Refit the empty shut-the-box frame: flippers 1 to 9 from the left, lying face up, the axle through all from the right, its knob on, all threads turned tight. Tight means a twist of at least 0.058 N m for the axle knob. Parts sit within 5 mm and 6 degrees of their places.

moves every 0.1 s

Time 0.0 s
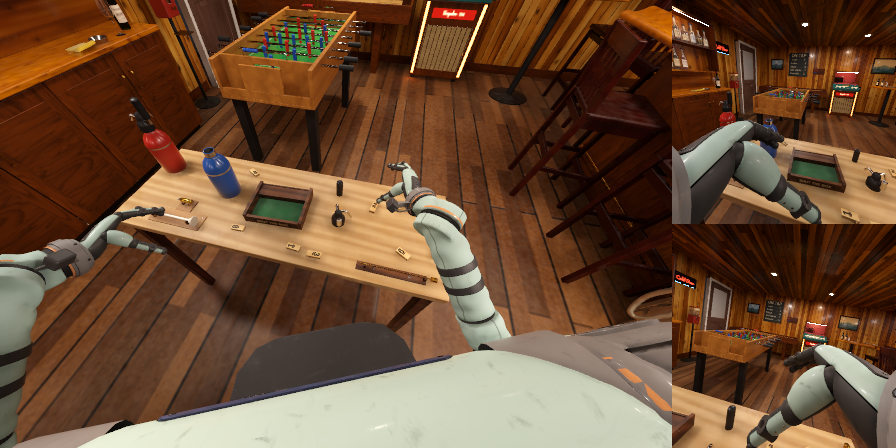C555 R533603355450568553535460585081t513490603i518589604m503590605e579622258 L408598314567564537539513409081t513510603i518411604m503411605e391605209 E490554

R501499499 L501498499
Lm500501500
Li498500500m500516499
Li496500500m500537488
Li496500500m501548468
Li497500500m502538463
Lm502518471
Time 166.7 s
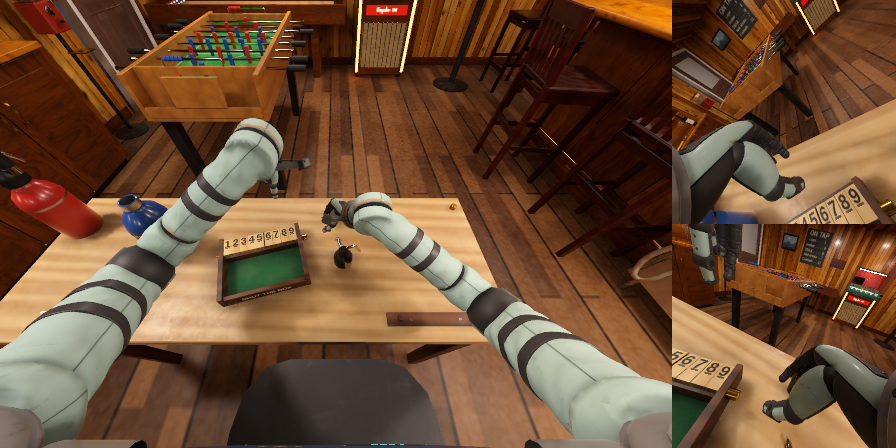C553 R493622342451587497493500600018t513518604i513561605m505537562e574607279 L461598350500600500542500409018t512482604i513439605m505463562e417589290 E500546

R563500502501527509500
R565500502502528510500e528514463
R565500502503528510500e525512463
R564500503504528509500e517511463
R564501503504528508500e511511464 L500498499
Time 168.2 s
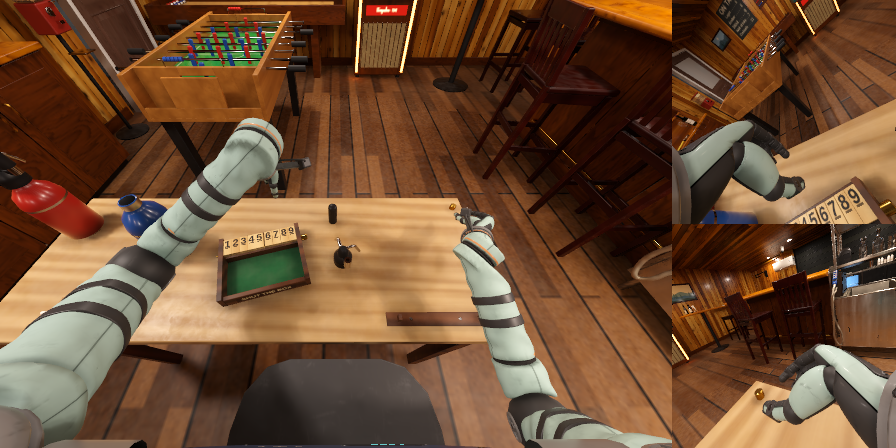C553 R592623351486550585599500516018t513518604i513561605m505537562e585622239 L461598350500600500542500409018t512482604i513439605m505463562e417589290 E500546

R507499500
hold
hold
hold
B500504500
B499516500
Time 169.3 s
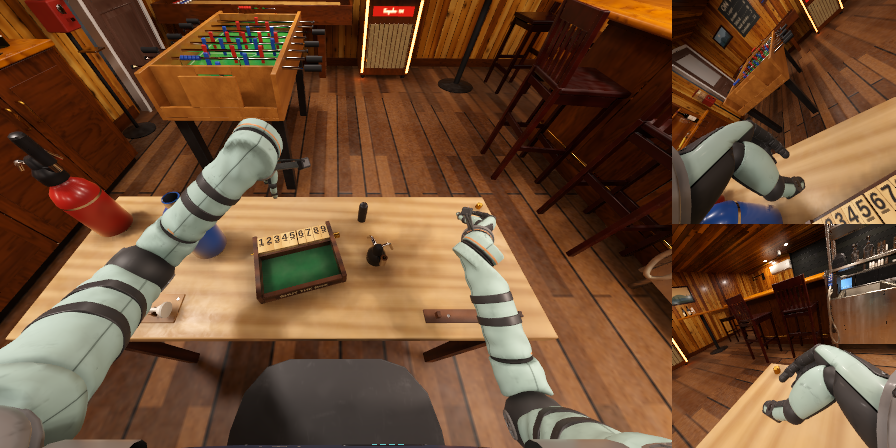C553 R594622352488550586599499514018t513518604i513561605m505537562e589622240 L461598350501600500542500409018t512482604i513439605m505463562e422589291 E500546

B499516500
hold
hold
hold
hold
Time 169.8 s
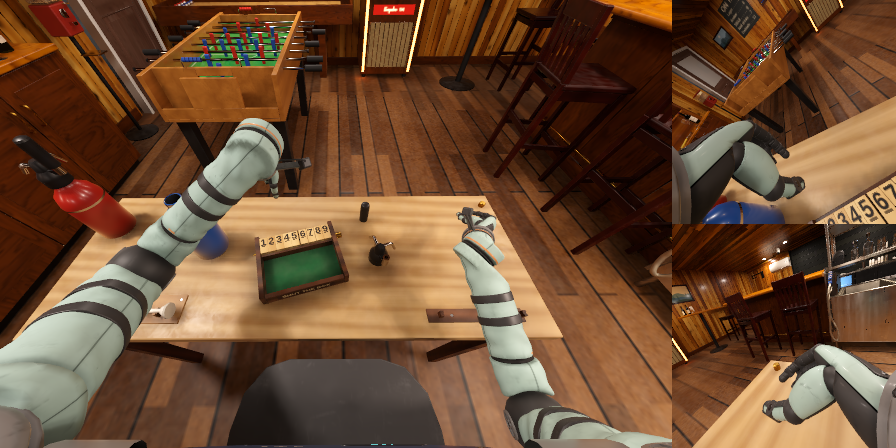C553 R592623352488550586599500514018t513518604i513561605m505537562e583622240 L460597350499600500542500409018t512482604i513439605m505463562e416589290 E500546

hold
hold
hold
hold
R515500511
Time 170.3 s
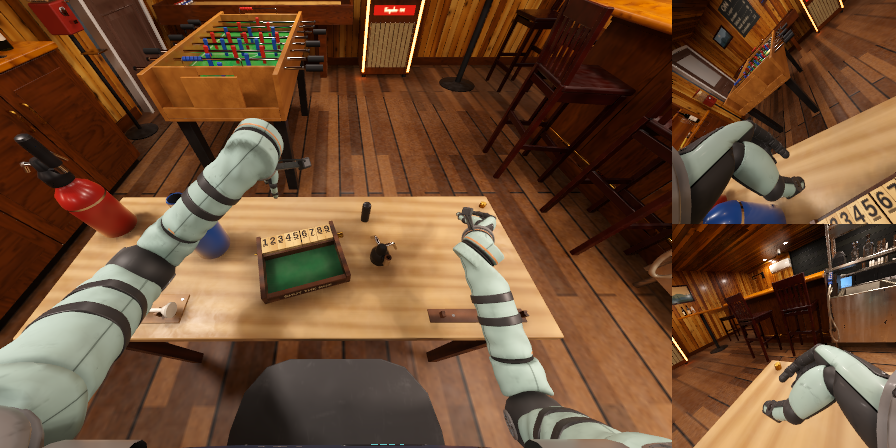C553 R593623352488550586599500514018t513518604i513561605m505537562e584622240 L461598350500600500542500409018t512482604i513439605m505463562e417589290 E500546

R528501524
R540508535e523484530
R549517542e525479537
R551523542e519477540
R545523536500501500500e512477540
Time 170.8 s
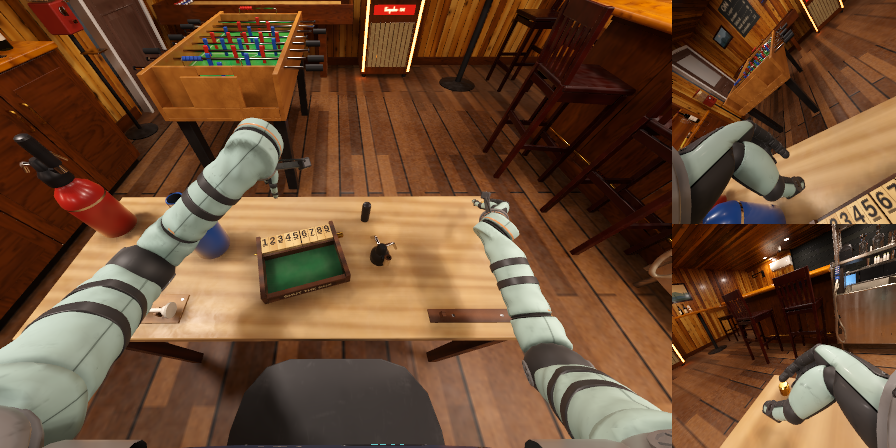C553 R615631371488550586599500514018t513518604i513561605m505537562e594613256 L461598350500600500542500409018t512482604i513439605m505463562e417589290 E500546

R527516521
R510508506
hold
hold
hold
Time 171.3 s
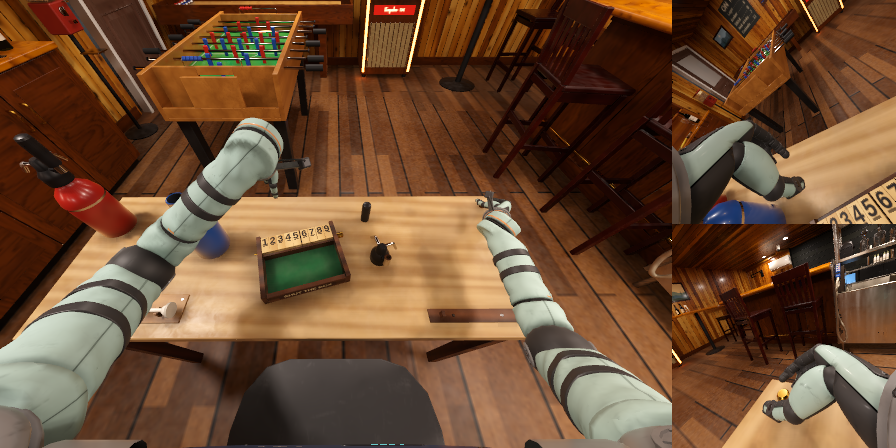C553 R622636377488550586599500514018t513518604i513561605m505537562e596609263 L461597350500600500542500409018t512482604i513439605m505463562e417589290 E500546

R499499500
hold
hold
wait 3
R499497499
hold
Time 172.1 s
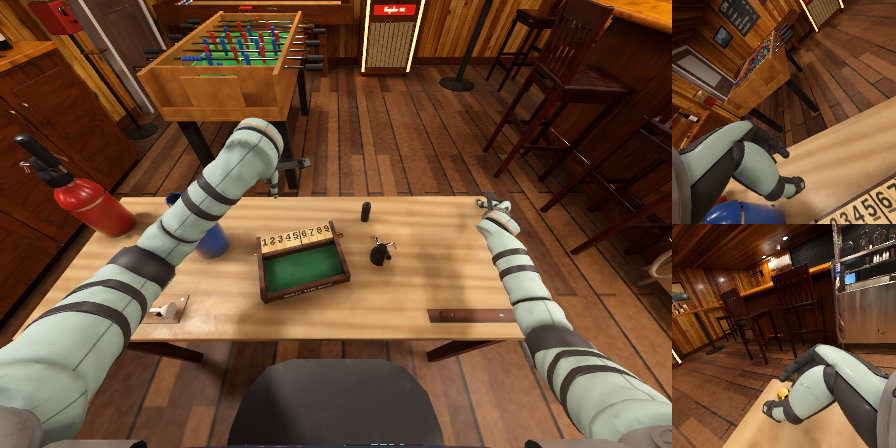C553 R622636377488550586599500513018t513518604i513561605m505537562e595609263 L461597350500600500542500409018t512482604i513439605m505463562e417589290 E500546

hold
hold
R501501499
R502505500
R503508501501500500500
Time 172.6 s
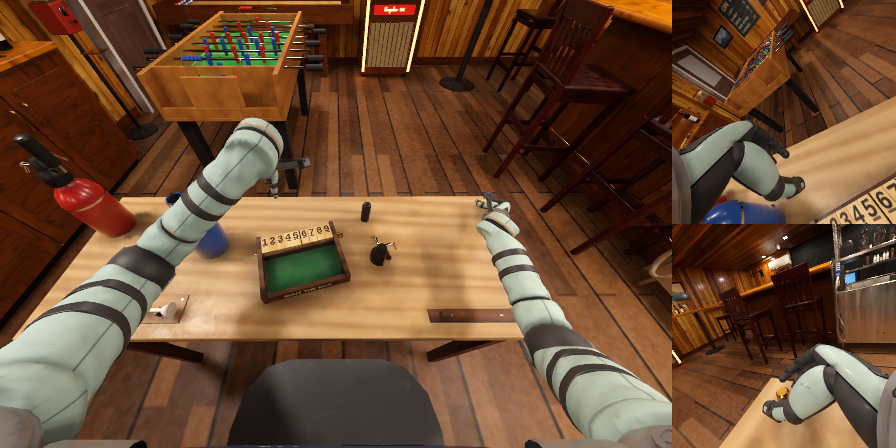C553 R623638378488550586599500514018t513518604i513561605m505537562e595609264 L461597350500600500542500409018t512482604i513439605m505463562e417589290 E500546

R504510501
R504508500
R503505500t500503500i500498500
R502502500t500505500i500496500
Rt500505500
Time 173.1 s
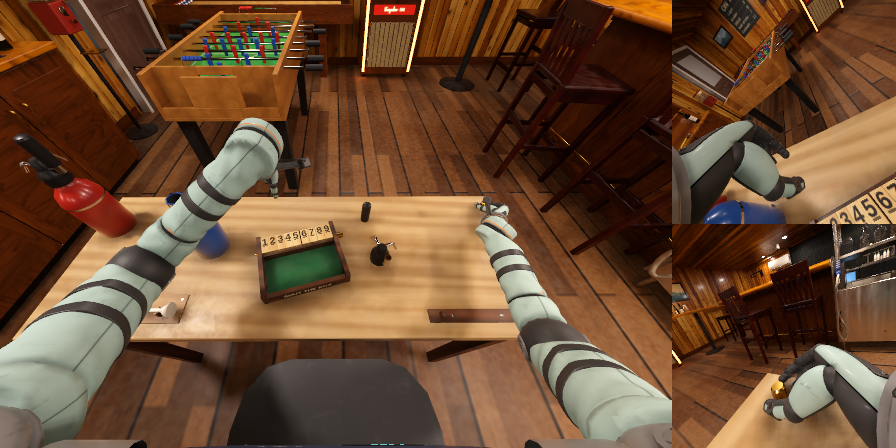C553 R624642378488549586599500514016t513520604i513560605m505537562e594608266 L461597350500600500542500409018t512482604i513439605m505463562e417589290 E500546

R501498498t500505500i500496500
R501498499t500504500i500496500
R501498499t500504500i500496500
Rt500504500i500496500
Rt500504500i500496500
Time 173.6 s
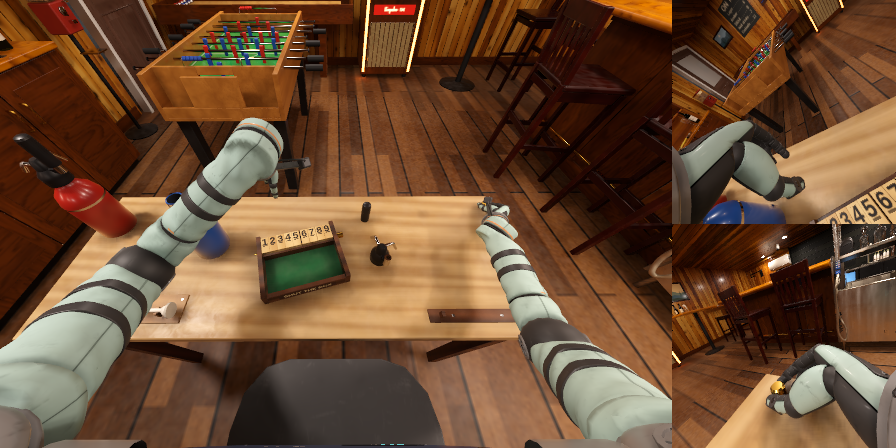C553 R625642378488549586599500513007t513526605i513554605m505537562e594608266 L461597350500600500542500409018t512482604i513439605m505463562e417589290 E500546

Rt500499500i501495500
Rt500503499i500497499
Rt500508498i501493498m500500498
R499497499t501513496i501492497m500500497
R499495499
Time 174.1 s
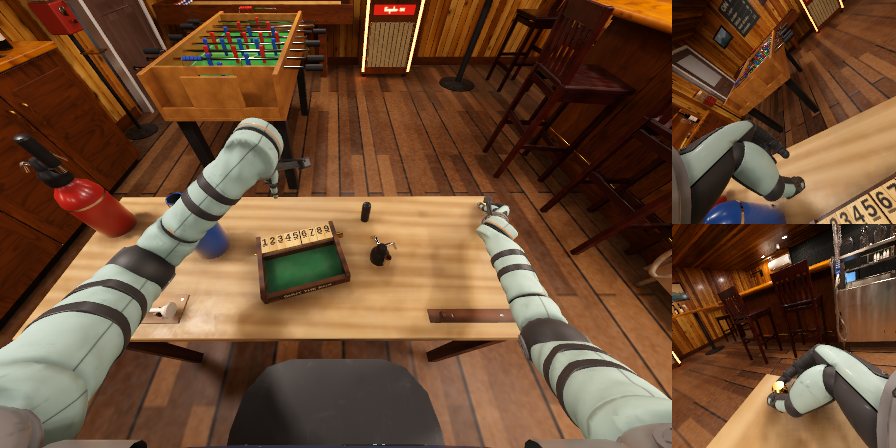C553 R625642378488549586599500514003t513529604i513552605m505537560e594608266 L461597350500600500542500409018t512482604i513439605m505463562e417589290 E500546

R499493499i501490497m500500497
R499489499m500500497
R499485499i502490497
R499486499m500500497
R499486499
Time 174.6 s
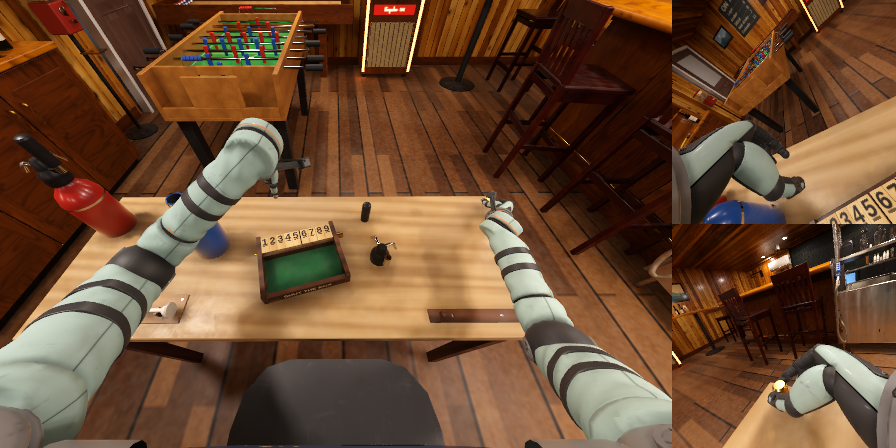C553 R625637378488549586599500513003t513529604i513552605m505537556e596608265 L461597350500600500542500409018t512482604i513439605m505463562e417589290 E500546

R499477499e509495498
R498466498499499500500m500500498
R492461495497497500500
R484462492495494499500
R471472488491488498500m500501498
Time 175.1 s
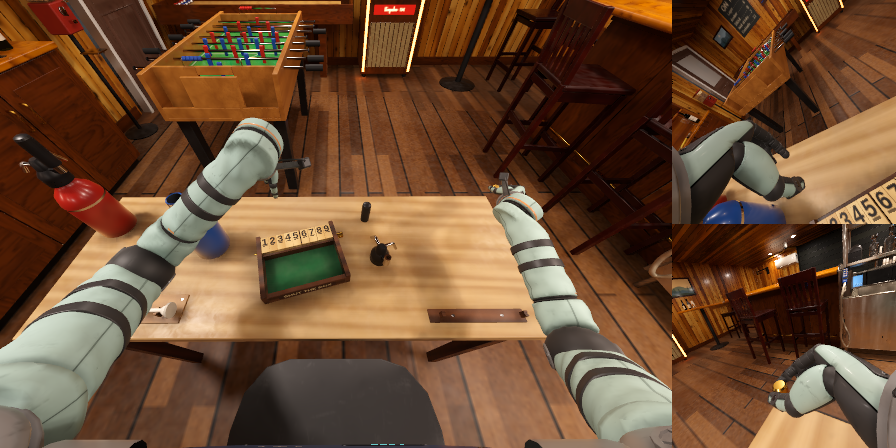C553 R620620376483555582598500520003t513529604i514552605m505537554e601606262 L461597350500600500542500409018t512482604i513439605m505463562e417589290 E500546

R458483484487483496500e516492491
R448491480484479494500e516491492
R441495477481476492500e511491497
R437497476481474490500e507492503
R435497476482474489500e502493510
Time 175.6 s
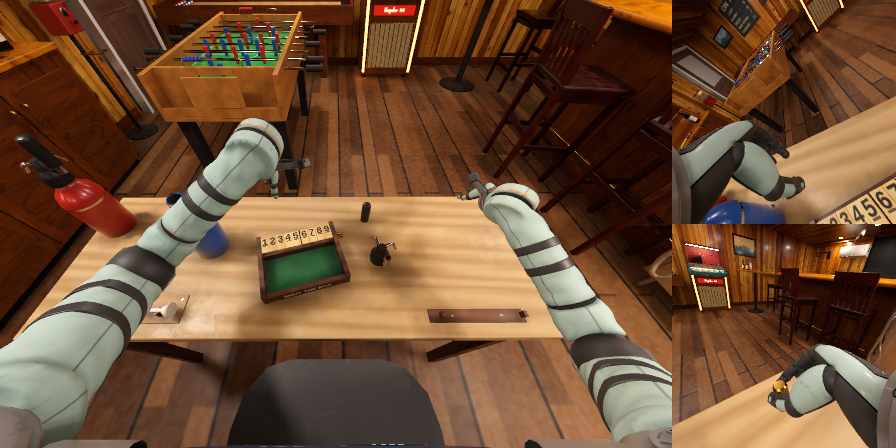C553 R589617363466580549581499559003t513529604i514552605m505538552e608602259 L461598350500600500542500409018t512482604i513439605m505463562e417589290 E500546

R435497476483474487500e497494516
R435497476484474486500e492495521
R434497475486475484500e486496525
R433497475487475483500
R433497475489474482500
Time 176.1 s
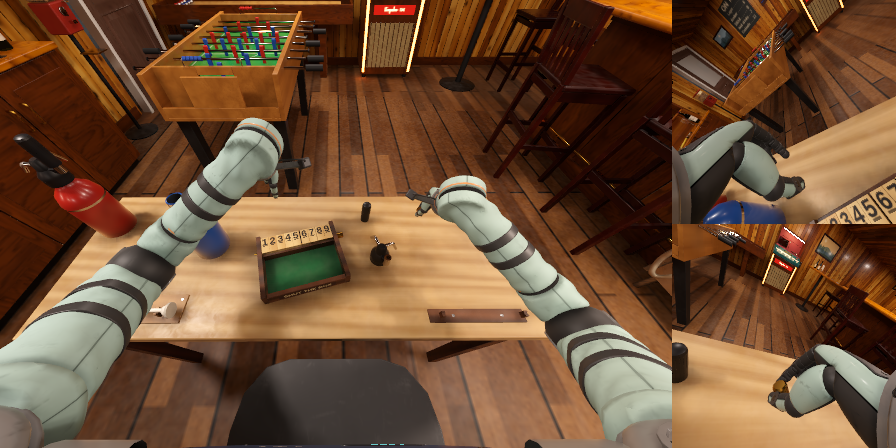C553 R554617348480597511544499590003t513530604i514552605m505538552e602600269 L461598350500600500542500409018t512482604i513439605m505463562e417589290 E500546

R433498475491474481500
R433498475493475480500t502508498
R432498474495475479500
R432498473497475479500e450499524
R434498473499475480500e449497520
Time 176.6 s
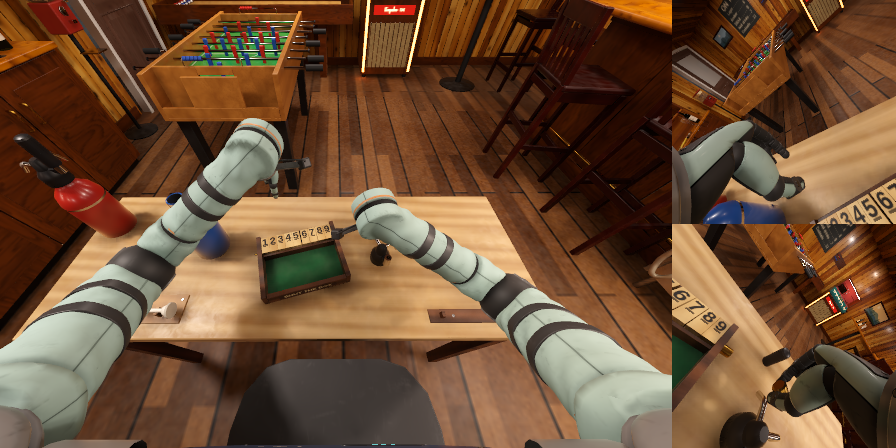C553 R521617335515599501502499600003t514529604i514551605m505538552e579601284 L461598350500600500542500409018t512482604i513439605m505463562e417589290 E500546

R436500472501476480500e449497515
R440504473503477482500e451495511
R449512477504481485500e463492509
R461520482504485489500
R476525488502490493500
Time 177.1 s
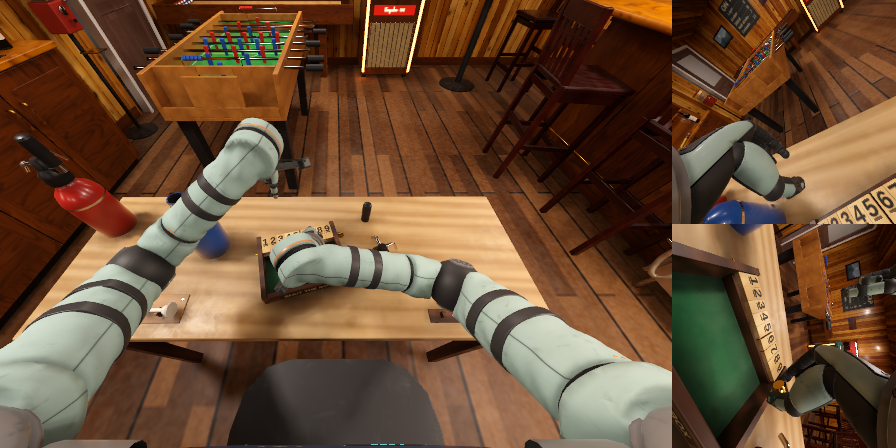C553 R491624322544588519461500592003t514529604i514551605m505538552e555599289 L461598350500600500542500409018t512482604i513439605m505463562e418589290 E500546

R488525493501495497500
R496518497
R500509499500499501500
hold
hold
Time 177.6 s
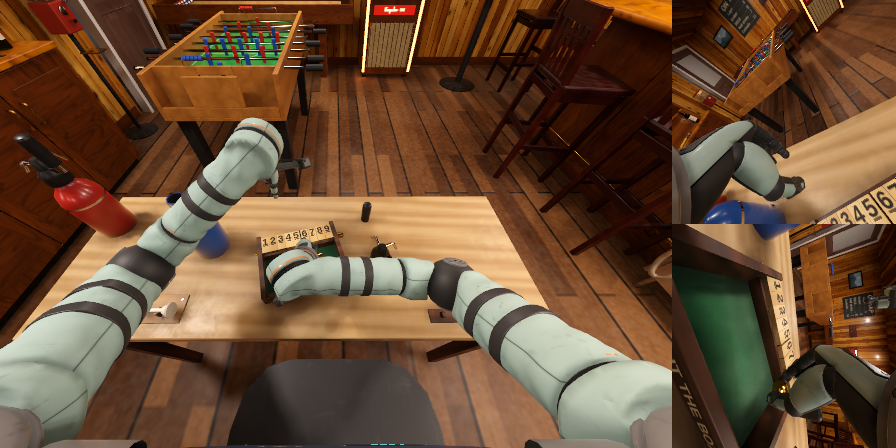C553 R489631321545587521458500591003t514529604i514551605m505538552e553598289 L461598350500600500542500409018t512482604i513439605m505463562e417589290 E500546

hold
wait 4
R502499499
hold
hold
hold
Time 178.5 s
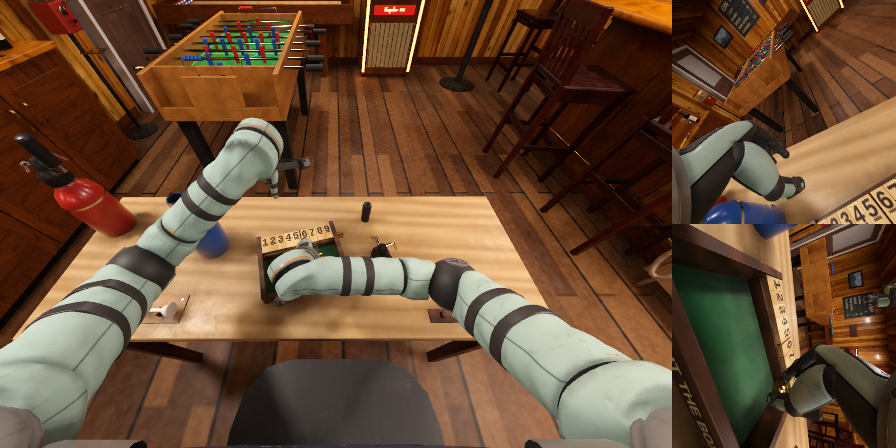C553 R489632321545587521458500591003t514529604i514551605m505538552e554598289 L461598350500600500542500409018t512482604i513439605m505463562e417589290 E500546

R501503499
R501509499
R502514499e502497503
R503516499500499500500
R502514499
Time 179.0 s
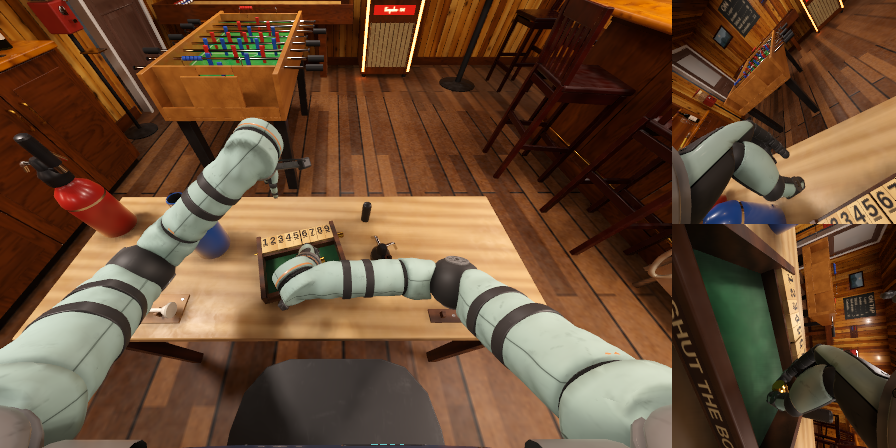C553 R490639321545587522458499591003t514529604i514551605m505538552e555598290 L461598350500600500542500409018t512482604i513439605m505463562e417589290 E500546

R501510499t500507498i500493498
R501505499499500500500t500502499i500498499
Rt500499500i500501500
R502501499500500500500t501498500i501501500
Rt501498500i500502500
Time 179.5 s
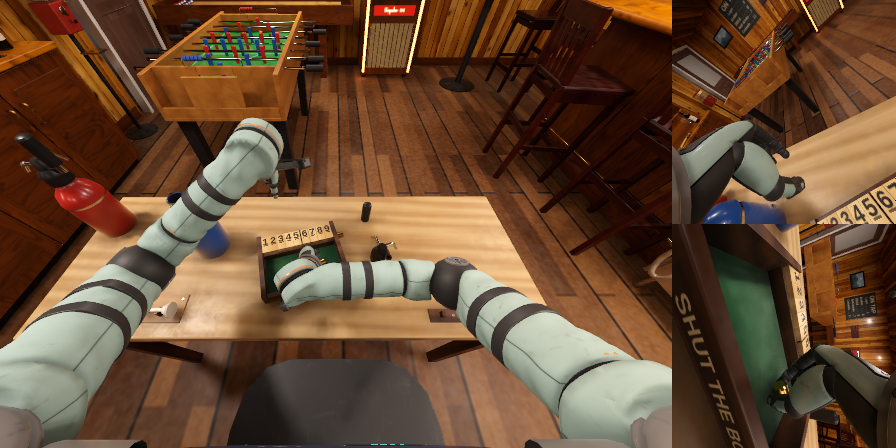C553 R490641321545587521457500590005t513528604i513552605m505538552e555598290 L461598350500600500542500409018t512482604i513439605m505463562e417589290 E500546

R501501500t501497500i500503500
Rt501493500i500506500m500500501
Rt501492501i500508501m500500502
Rt501491501i500509501m500498506
Rt501491501i500509501m500499507
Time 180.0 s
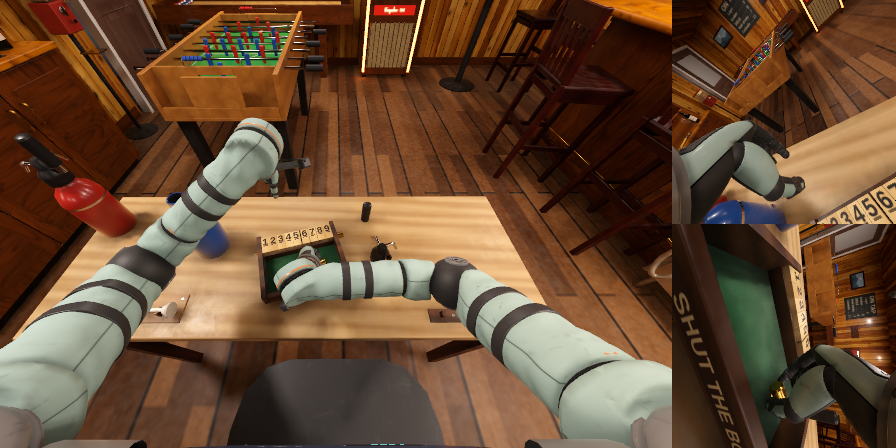C553 R490641321545587522457500590013t512522604i513557604m505537556e555598290 L461598350500600500542500409018t512482604i513439605m505463562e417589290 E500546

Ri499509501m500499506
Rm500500505
Rt502498501i500503501
Rt501503500i500499500
Rt501508499i501493499m500500499
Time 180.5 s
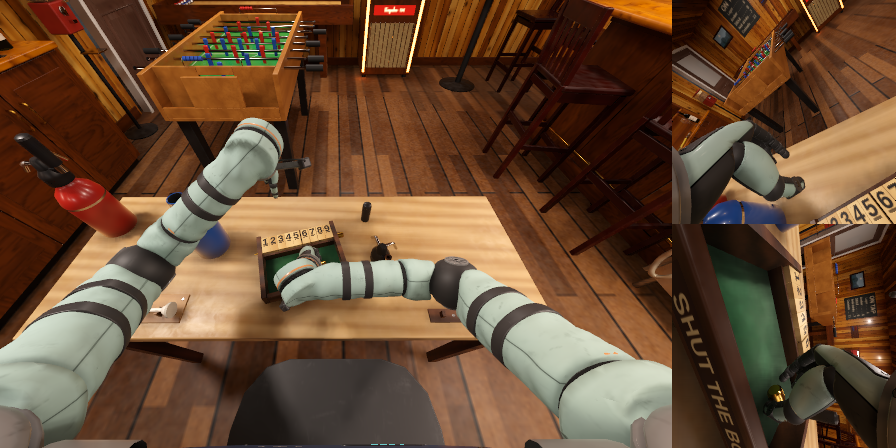C553 R490641321545587521457500590018t512518604i512562605m505536562e555598290 L461598350500600500542500409018t512482604i513439605m505463562e417589290 E500546

Rt501510498i501492498m500500498
R502498499t502507499i501494499
R502495498t501499500i500499500m500500501
R501488499t501493501i500504501
R501482499500499500500t500493501i500503501
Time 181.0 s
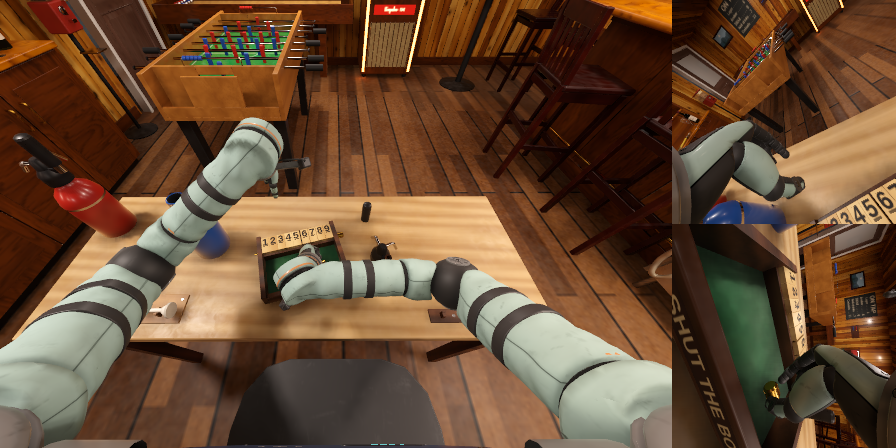C553 R490638321545587521457500590013t513522604i513559605m505536562e555598289 L461597350500600500542500409018t512482604i513439605m505463562e417589290 E500546

R501484499t500496501i500502501
R501488499500500500500
R501480500e500496503
R505469502501500502500e505494505
R523456511503500510500e530489509
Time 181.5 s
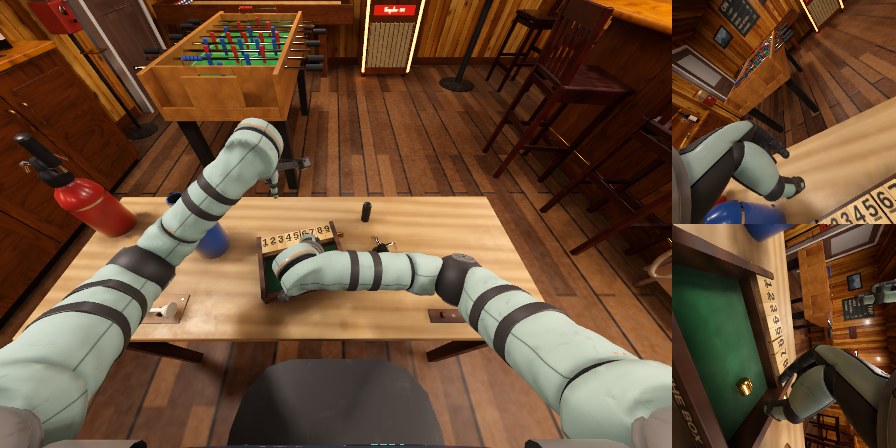C553 R491628322544587522457499590016t513519605i513560605m505536562e557597291 L461598350500600500542500409018t512482604i513439605m505463562e417589290 E500546

R542448520504500518500e558481511 L503498498
R555449527506500523500 L514500499
R562456531508500526500 L528503500501499499500
R563476532509500527500 L548510498502499497500
R562498531510500526500 L560519493502498496500
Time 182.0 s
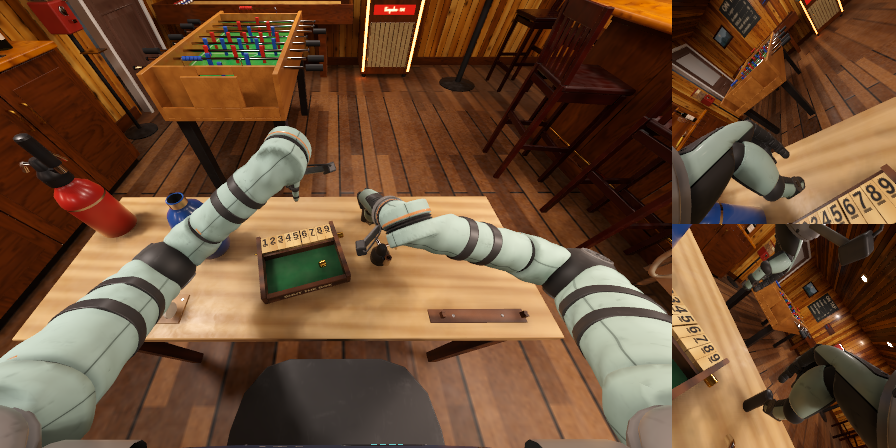C553 R521606339498594534465468588016t513519605i513560605m505536562e597585287 L476602350503600502543500410018t512482604i513439605m505463562e425590292 E500546

R560518531511500525500 L555531481502498495500
R555532528511499523500e541505447 L542539467502499495500
R536535517508499515500 L523543451502499495500
R517531507504499507500 L508542441502498495500e493537463
R504520502 L499535444502498495500e488531464
